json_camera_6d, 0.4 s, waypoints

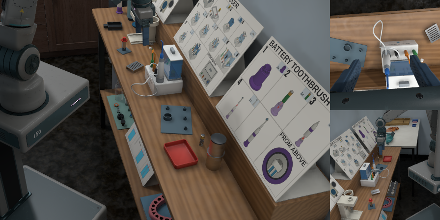R -81 -264 1499, -2 76 64, -32 -62 72, 80. Base. Camera 1811, 8 -77 -63
{"arm": {"position": [-0.081, -0.264, 1.499], "rotation": [-0.948, 0.190, -0.255, -0.318, -0.616, 0.721], "gripper": 0.080}, "base": [0.000, 0.000, 0.000]}

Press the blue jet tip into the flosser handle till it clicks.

{"done": true}
